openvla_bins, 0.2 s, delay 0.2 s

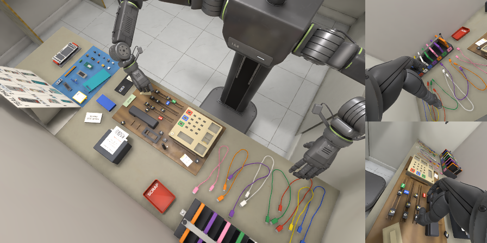R -161 -160 904, 13 34 93, 61 71 -34, 22, tips 13 15 91, 14 63 91, 5 37 62, -9 34 55, -18 33 50. L 364 115 596, 3 36 93, 58 -77 27, 81, tips 13 10 103, 18 -89 104, 3 -90 105, -11 -90 102, -24 -88 86. Base. Camera 1738, -3 -36 -93

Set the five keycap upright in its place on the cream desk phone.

130 132 146 130 129 113 51 128 129 128 128 127 128 128 128 128 128 128 128 128 128 128 128 128 128 128 128 128 255 128 128 128 128 128 128 128 128 128 128 128 128 128 128 128 128 128 128
